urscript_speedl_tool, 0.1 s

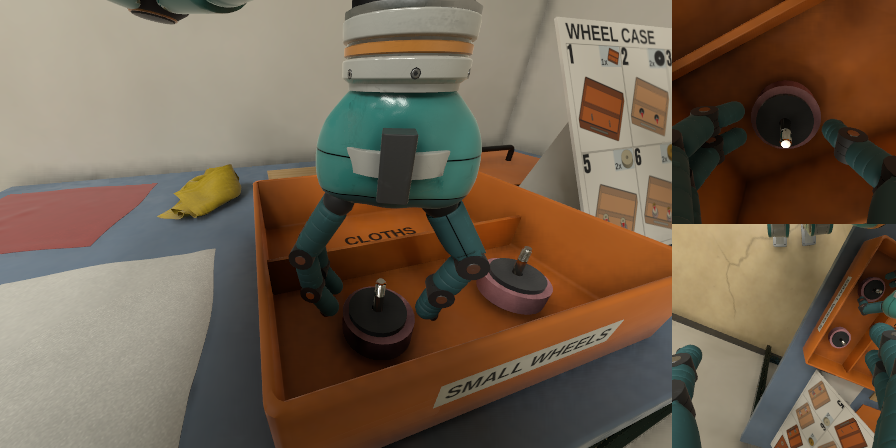R 189 -142 -18, 0 100 0, -71 0 71, 126, tips 0 -75 146, 12 74 147, -12 74 147. L 34 150 145, 0 100 1, 98 0 -19, 60, tips 0 39 145, 12 -38 146, -12 -38 147. Base. Head 45 30. Camera 200, 0 50 87, 100 0 0

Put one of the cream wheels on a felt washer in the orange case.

speedl(in_tool([0.000, 0.000, 0.000, 0.00, 0.00, 0.00]), a=5) # right
rq_move(0) # right
set_thumb([0.000, 0.000, 0.000]) # right
set_index([0.000, 0.000, 0.000]) # right
set_middle([0.000, 0.000, 0.000]) # right
speedl(in_tool([0.001, 0.000, -0.100, 0.00, 0.00, 0.00]), a=5) # left
rq_move(133) # left
set_thumb([0.000, 0.000, 0.000]) # left
set_index([0.000, 0.000, 0.000]) # left
set_middle([0.000, 0.000, 0.000]) # left
set_base([0.000, 0.000, 0.00])
set_head([0.00, 0.00])
